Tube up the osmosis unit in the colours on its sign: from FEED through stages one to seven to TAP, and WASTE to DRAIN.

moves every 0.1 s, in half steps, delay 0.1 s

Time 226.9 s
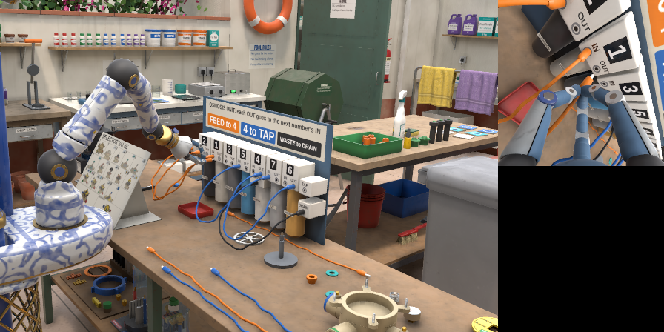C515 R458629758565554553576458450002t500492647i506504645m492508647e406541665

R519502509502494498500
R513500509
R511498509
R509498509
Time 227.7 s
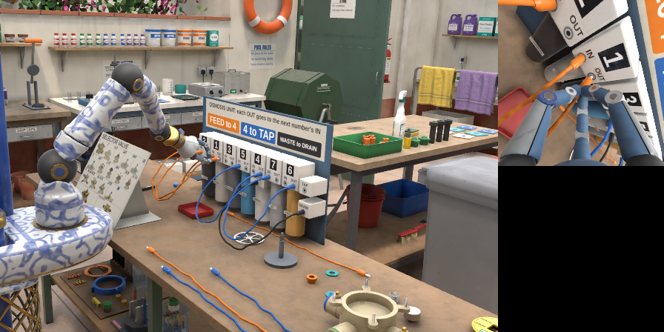C515 R463629762564553555577458452002t500492647i506504645m492508647e409544666

R515498509t500506497i496498498m507493496
R519498511t500507497i495497498m508494495
R519498511i495497497m509494495
R519498511i496498498m508495496
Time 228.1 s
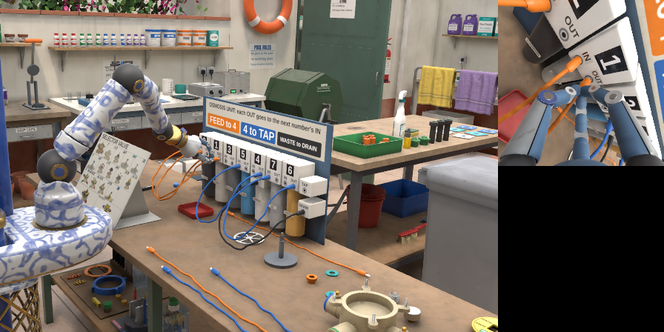C515 R465628763564554555577458452001t500492647i505503645m491505647e409544667

R523500514
R527500514m509496496
Rm510496495
R519504511
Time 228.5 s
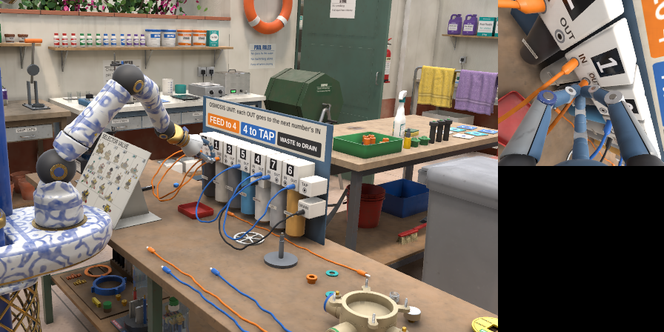C515 R466628764563554555577458452003t500491647i505504645m488505648e410545667

Rt500508496i496497497m512495494
hold
Rt500507497i497497498m511495495
hold
R515504509
R508504505
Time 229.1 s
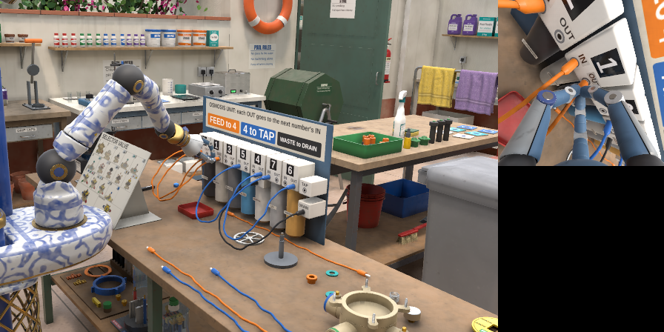C515 R466628764563554555577458452003t500491647i505503645m488505647e410545667

R498504498
R490504493
R489504491
R490502493
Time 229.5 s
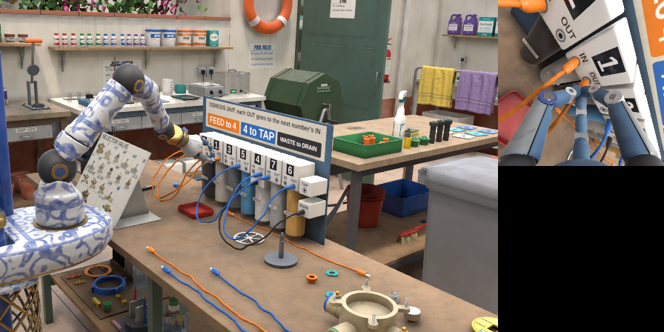C515 R465628763564553555577458452000t500493647i505504645m492506647e409544667

hold
Rt500507497i495496497m507494496
Rt500507496i493496496m508493495
Ri494496496
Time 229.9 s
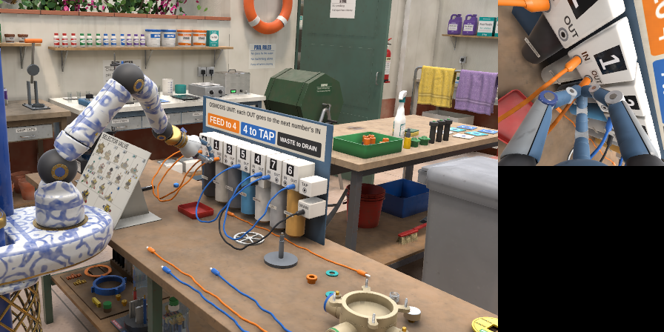C515 R465629763564553555577458451000t500494647i506504645m494506647e409544666

R498502500500502498500t500501498i499499498m502497497
R500502500502502498500t500492499i507503500m494501499
R502502500502504498500t500488500i511506501m490504500
R502504500502504496500t500487501i510505502m489504501
R502506502502504496500t500493501m491503502
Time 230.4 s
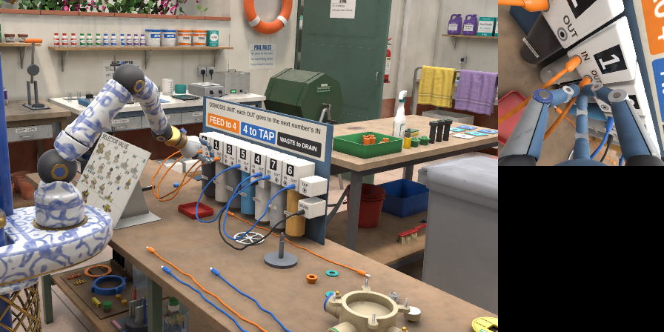C515 R465629763566551555575457449014t500484646i513508645m488508646e410545667

R502508500504504496500m497501501
R502508498
R498508498t500501500
R498504498500500498500
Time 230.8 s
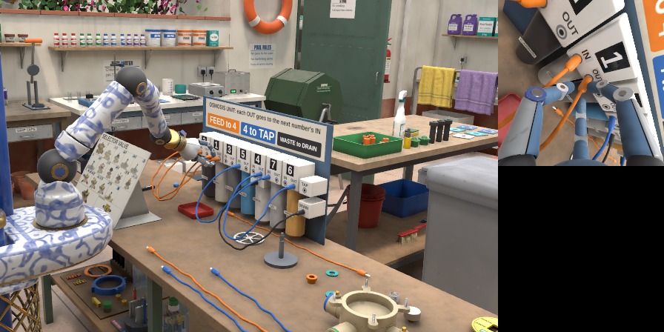C515 R465631763568549554573457447024t500480647i517509646m483510647e411547668

hold
hold
R500502502t500504500i497499500m504498500
R502504504500502502500t500505500i496498500m505497500
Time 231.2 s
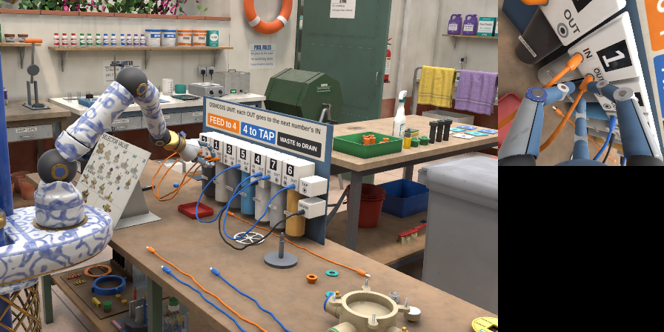C515 R465631763569548554573456447022t500482647i517509646m483509647e411547669

Rt500505500m505497500
R502500502t500505500i501500500m505497500
Rt500505500m505497500
R504500502t500505500m506497500
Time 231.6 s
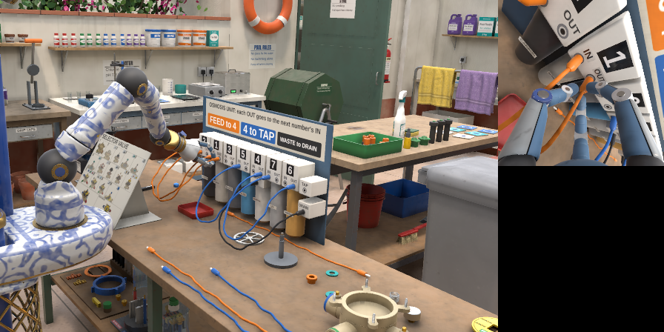C515 R465631763569549554572457446012t500488647i516510647m489506647e411547669

Rt500505500m506497499e506504494
R504496500t500503500m506497499
R504496502t500505497i493496497m508496495
R506494504t500514492i483490491m518490488
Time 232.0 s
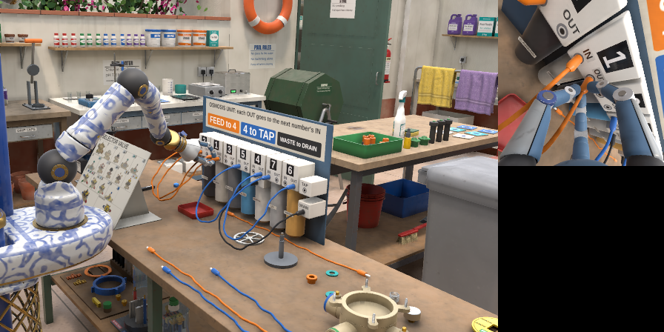C515 R466631763569549554573457446009t500491647i516509646m492504648e412548668

R510496507t500521487i474485484m527485479
R514498507t500522487i474485483m528484478
R519500511
R523500514
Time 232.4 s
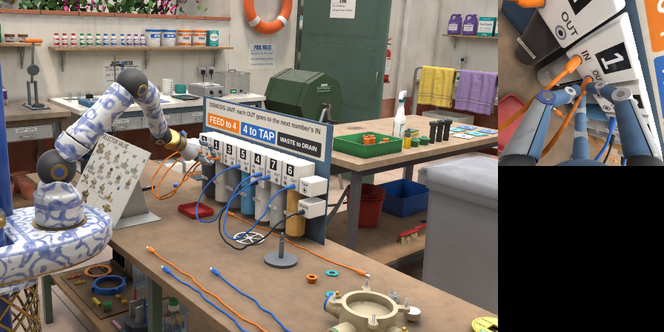C515 R466630764569549554573457447006t500492646i514508646m493503647e412548669

R527502516
R533502518
R535502519
R535502519
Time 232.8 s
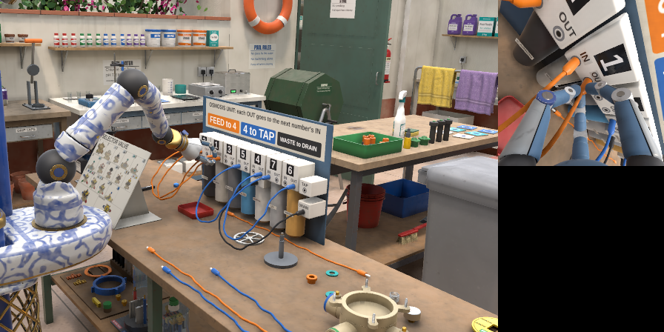C515 R467631764568549554573457447006t500491647i514508645m492502647e413549669

hold
hold
R519502511
R508502503m528487479
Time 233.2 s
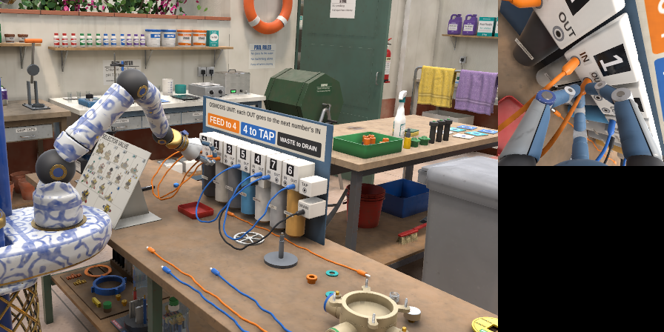C515 R467631764568549554573457447006t500491647i514508645m492502647e412548669

R502500500t500515491i481489489m521491486
R498498498t500502497i491495496m505499495
R494492498t500493499i499500500m494505499
R490484493t500492500i500501501m492506500
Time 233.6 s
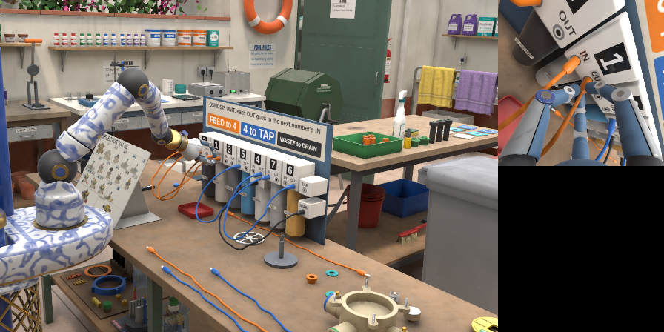C515 R467630764569549554572457446009t500488646i514508646m490504646e412547669

R485474483502500502500t500493501m493507501
R482468475503500508500t500497501
R479466456507502519500m499501500
R476470438510502529500t500501500m501499500
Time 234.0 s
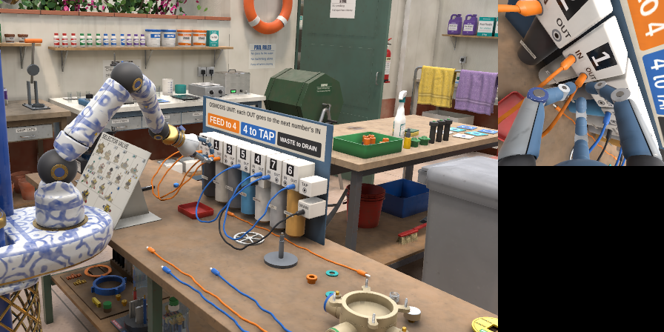C515 R463624759566551555575463445020t500482647i515508647m484510647e406540662

R472480422511502537500
R470492412511502543500
R469504403509502547500
R469514399508500549500
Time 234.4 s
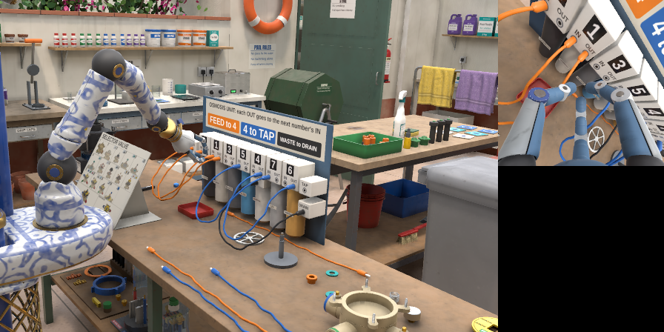C515 R456622741550564559581490442018t500483647i515508647m485509647e396531647

R469520399506498549500
R471526398504498548500
R471532398502496548500e483494455
R474536396503496546500e488498467
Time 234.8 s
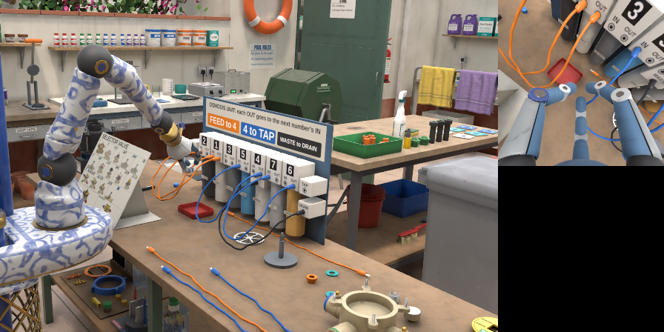C515 R449628720526574562580520443018t500483647i515508647m485509647e392529634

R474540396503494544500e502504468
R474542394501494544500e519510465
R476548392501494544500
R478552390499494542500
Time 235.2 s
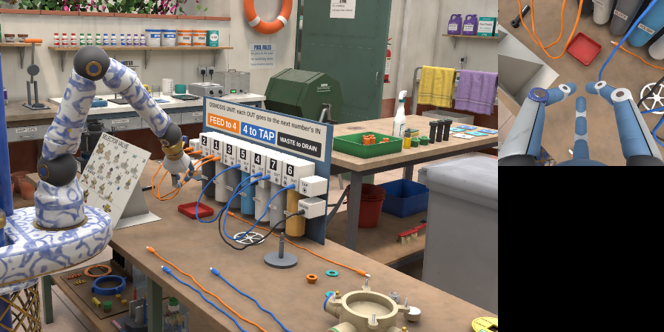C515 R443636698500577564571545446018t500483647i515508647m485509647e394531626

R480556390499494542500
R482558392499494540500
R482562390497496538500
R484564391497496536500
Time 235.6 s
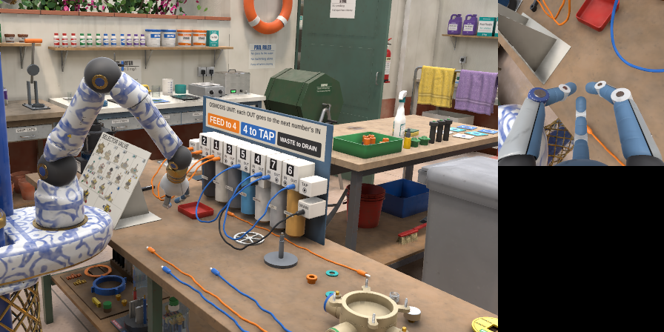C515 R438648675476573564558563449018t500483647i515508647m485509647e405539615

R486568395497496534500
R489568399498494532500
R491564411496496526500
R491556427497496520500
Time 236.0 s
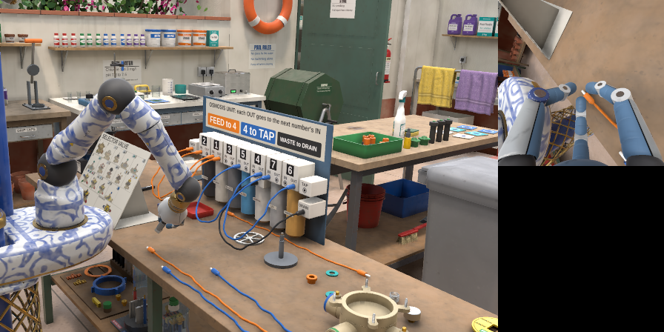C515 R436661654459566563544574450018t500483647i515508647m485509647e416552605

R494546449497498514500e526546474
R496534468497498510500e517534481
R499518484
R500506494
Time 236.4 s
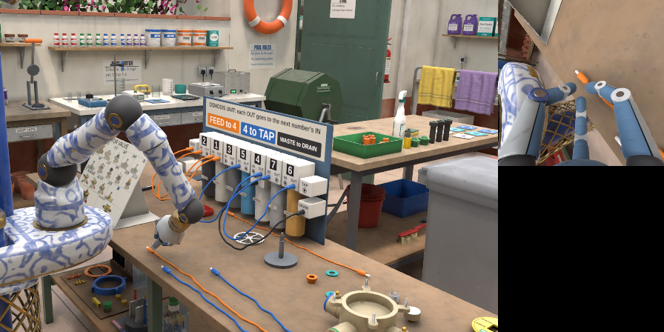C515 R434668647453564561539577449018t500483647i515508647m485509647e420560601

hold
hold
R493510510
R489522517500498500500
R484530523
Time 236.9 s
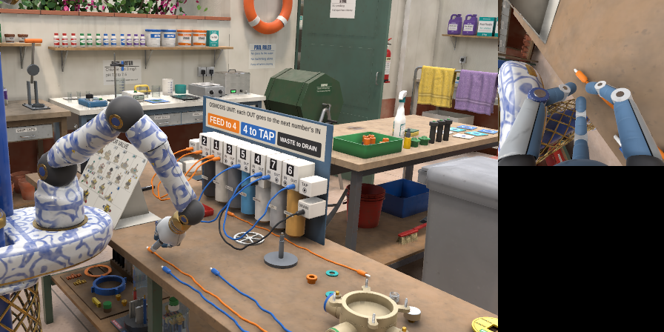C515 R434670648453564561539577449018t500483647i515508647m485509647e421561601

R484532523500498500500
R487526519500498500500
R493522512500498500500
R496518506
